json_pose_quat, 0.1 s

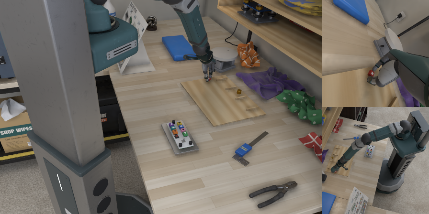R 725 -34 24, 1 -14 -99, 99 13 0, 14, tips 15 26 124, 15 67 126, 6 44 75. Base. Camera -430 -616 761, 64 49 -59, 62 -79 2
{"arm": {"position": [0.725, -0.034, 0.024], "rotation": [0.053, 0.659, 0.749, -0.049], "gripper": 0.014, "thumb": [0.015, 0.026, 0.124], "index": [0.015, 0.067, 0.126], "middle": [0.006, 0.044, 0.075]}, "base": [0.000, 0.000, 0.000]}

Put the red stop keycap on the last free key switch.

{"arm": {"position": [0.725, -0.034, 0.023], "rotation": [0.053, 0.659, 0.749, -0.050], "gripper": 0.008, "thumb": [0.015, 0.030, 0.124], "index": [0.015, 0.060, 0.126], "middle": [0.006, 0.044, 0.074]}}
